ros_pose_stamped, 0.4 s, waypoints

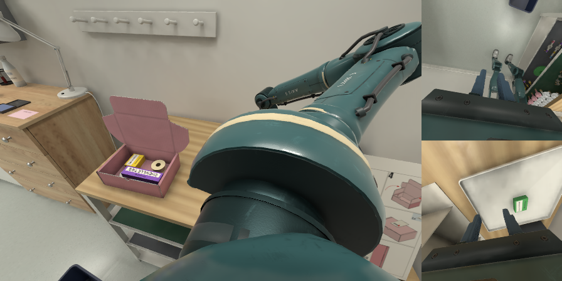R 39 -646 970, -33 -5 -94, 6 -100 3, 48. L 438 273 1031, -24 -3 -97, 8 -100 1, 26. Base. Head -66 39. Camera 64 -78 1411, 32 -71 -63, -91 -41 0
right_pose: {position: {x: 0.0388, y: -0.6459, z: 0.9704}, orientation: {x: 0.985, y: 0.027, z: -0.168, w: 0.019}}
right_gripper: {position: 0.0482}
left_pose: {position: {x: 0.4376, y: 0.2732, z: 1.0306}, orientation: {x: 0.992, y: 0.037, z: -0.120, w: 0.008}}
left_gripper: {position: 0.0255}
base: {forward: 0.0000, left: 0.0000, turn_left: 0.000}
head: {pan: -1.150, tilt: 0.680}

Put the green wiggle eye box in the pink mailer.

right_pose: {position: {x: -0.0149, y: -0.7462, z: 0.9630}, orientation: {x: 0.978, y: 0.043, z: -0.202, w: 0.009}}
left_pose: {position: {x: 0.4376, y: 0.2730, z: 1.0307}, orientation: {x: 0.992, y: 0.037, z: -0.120, w: 0.008}}
base: {forward: 0.0001, left: 0.0001, turn_left: 0.000}
